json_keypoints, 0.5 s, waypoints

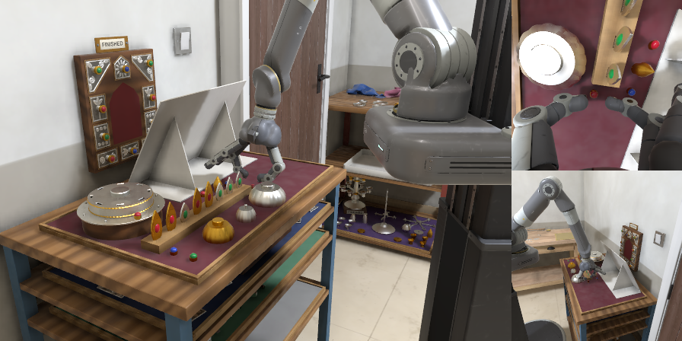R 410 -300 45, 18 7 -98, 93 -34 15, 26, tips 0 -26 158, 30 124 157, 0 24 161, -30 124 157. Base. Camera 380 871 486, 2 -94 -34, -100 -2 0
{"arm": {"points": [388.1, -308.3, 162.5, 388.4, -292.4, 41.3, 431.4, -308.1, 48.2], "thumb": [0.0, -25.9, 158.1], "index": [30.3, 124.5, 157.0], "middle": [0.0, 23.7, 160.5], "ring": [-30.3, 124.5, 157.0]}, "base": [0.0, 0.0, 0.000]}

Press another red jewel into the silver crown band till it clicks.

{"arm": {"points": [388.2, -307.3, 140.1, 389.6, -291.8, 18.9, 432.5, -307.5, 26.2], "thumb": [0.0, -26.3, 158.2], "index": [30.3, 124.3, 157.4], "middle": [0.0, 23.7, 160.4], "ring": [-30.3, 124.3, 157.4]}}
